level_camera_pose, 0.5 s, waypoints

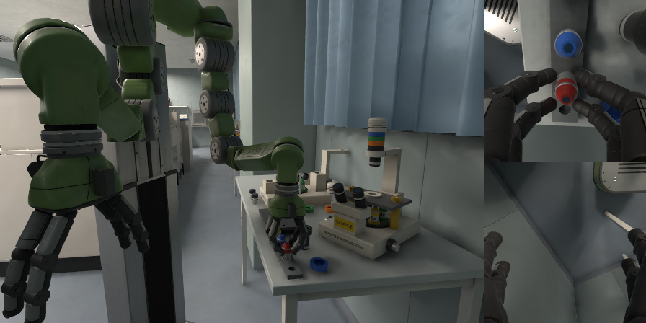R -200 189 300, 0 100 0, 38 0 93, 126, tips 18 -74 147, 18 74 147, -18 74 147, -18 -74 147. L 114 348 641, 0 100 0, 99 0 13, 18, tips 18 17 146, 18 -17 147, -18 -17 147, -18 17 146. Base. Camera 1195, 0 17 99, 100 2 0
R450547325500600500538500593126t500500500i500500500m500500500r500500500 L528587410500600500599500513018t500500500i500500500m500500500r500500500 B500500500

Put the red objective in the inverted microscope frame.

L528588410500600499599500513016t500498500i500502500m500502500r500498500
